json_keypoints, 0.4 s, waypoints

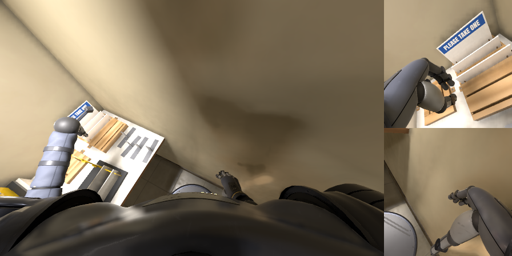R 174 -142 899, -5 11 -99, 100 8 -5, 96, tips 15 -12 123, 21 106 124, 4 106 125, -13 107 122, -28 104 102. L 434 566 985, 3 8 -100, -42 -90 -9, 14, tips 15 -32 124, 23 -61 125, 6 -61 125, -10 -40 66, -22 -39 60. Base. Camera 116 -1 1585, 50 -1 -87, -2 -100 0
{"right": {"points": [180.3, -155.8, 1017.9, 116.0, -146.4, 901.5, 231.5, -137.6, 896.2], "thumb": [14.9, -12.0, 123.1], "index": [21.1, 105.7, 124.2], "middle": [3.9, 106.4, 125.3], "ring": [-12.6, 106.7, 121.6], "little": [-28.2, 104.4, 102.2]}, "left": {"points": [430.0, 556.6, 1104.2, 426.8, 551.0, 983.1, 441.4, 582.0, 986.2], "thumb": [15.1, -31.9, 123.8], "index": [23.3, -61.4, 125.2], "middle": [5.7, -61.3, 125.3], "ring": [-9.8, -40.2, 66.1], "little": [-21.6, -39.5, 59.6]}, "base": [0.0, 0.0, 0.000]}

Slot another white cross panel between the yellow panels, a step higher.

{"right": {"points": [180.6, -155.9, 1017.9, 116.2, -146.5, 901.5, 231.8, -137.6, 896.1], "index": [21.1, 105.6, 124.3]}, "left": {"points": [533.2, 594.7, 1027.6, 530.0, 588.6, 906.6, 545.3, 619.6, 909.6], "thumb": [15.3, -31.7, 123.9], "ring": [-9.8, -40.2, 65.6], "little": [-21.4, -39.5, 59.7]}}
